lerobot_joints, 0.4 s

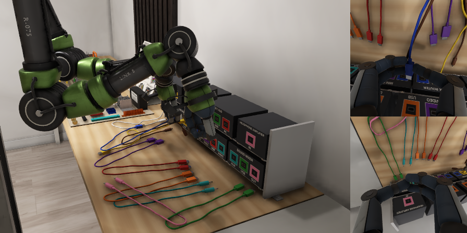R joints 23 -6 126 -19 -98 -117, 416 -360 971, 20 24 -95, -5 97 24, 0, tips 0 -7 129, 12 3 130, -12 3 130. L joints -41 14 87 -34 -112 -61, 479 -46 884, 15 -13 -98, 9 99 -12, 8, tips 0 15 126, 12 -11 131, -12 -11 132. Torso joints 696. Base. Camera 46 -994 1305, 40 85 -36, 90 -43 0
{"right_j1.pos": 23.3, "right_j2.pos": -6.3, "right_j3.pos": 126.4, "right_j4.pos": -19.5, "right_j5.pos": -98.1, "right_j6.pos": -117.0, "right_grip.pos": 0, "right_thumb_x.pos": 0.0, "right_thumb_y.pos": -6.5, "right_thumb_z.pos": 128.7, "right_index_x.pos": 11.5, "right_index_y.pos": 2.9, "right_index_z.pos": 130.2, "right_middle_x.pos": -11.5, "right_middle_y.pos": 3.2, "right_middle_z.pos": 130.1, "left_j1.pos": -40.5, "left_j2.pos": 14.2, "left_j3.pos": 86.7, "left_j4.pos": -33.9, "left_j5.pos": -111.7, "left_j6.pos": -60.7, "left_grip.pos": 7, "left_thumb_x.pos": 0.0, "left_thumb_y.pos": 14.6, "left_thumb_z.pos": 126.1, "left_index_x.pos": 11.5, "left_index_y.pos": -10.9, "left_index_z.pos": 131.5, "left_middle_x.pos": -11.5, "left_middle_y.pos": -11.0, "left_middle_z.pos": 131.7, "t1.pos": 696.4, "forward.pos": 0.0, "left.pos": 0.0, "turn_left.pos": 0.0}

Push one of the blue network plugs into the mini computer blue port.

{"right_j1.pos": 23.3, "right_j2.pos": -6.4, "right_j3.pos": 126.6, "right_j4.pos": -19.4, "right_j5.pos": -98.2, "right_j6.pos": -117.0, "right_grip.pos": 0, "right_thumb_x.pos": 0.0, "right_thumb_y.pos": -6.5, "right_thumb_z.pos": 128.8, "right_index_x.pos": 11.5, "right_index_y.pos": 2.6, "right_index_z.pos": 130.0, "right_middle_x.pos": -11.5, "right_middle_y.pos": 2.8, "right_middle_z.pos": 130.5, "left_j1.pos": -39.4, "left_j2.pos": 29.1, "left_j3.pos": 55.9, "left_j4.pos": -30.6, "left_j5.pos": -105.1, "left_j6.pos": -52.7, "left_grip.pos": 0, "left_thumb_x.pos": 0.0, "left_thumb_y.pos": 4.7, "left_thumb_z.pos": 121.2, "left_index_x.pos": 11.5, "left_index_y.pos": 0.5, "left_index_z.pos": 124.2, "left_middle_x.pos": -11.5, "left_middle_y.pos": 0.5, "left_middle_z.pos": 124.3, "t1.pos": 696.4, "forward.pos": 0.0, "left.pos": 0.0, "turn_left.pos": 0.0}
